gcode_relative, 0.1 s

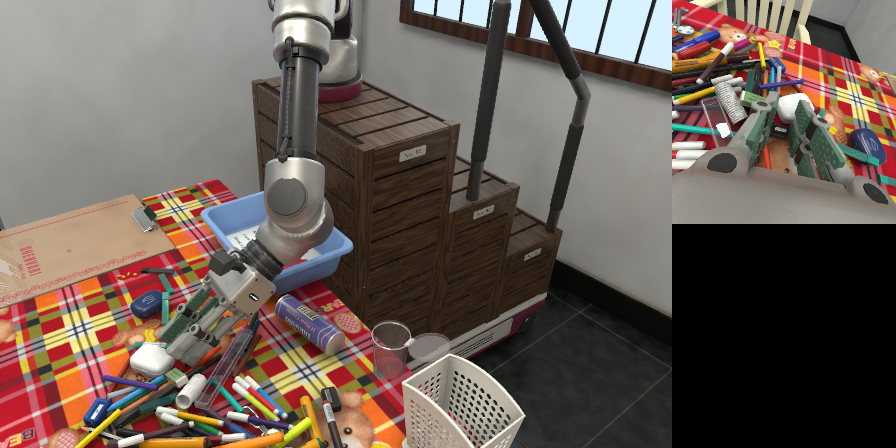R 838 455 41, 82 0 -57, -1 -100 0, 24. Camera 974 1056 612, -46 -70 -54, -84 55 0

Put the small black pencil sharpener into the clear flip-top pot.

G91 G1 X-3.6 Y2.4 Z16.5 A0.5 B-0.9 C1.0 S19.5
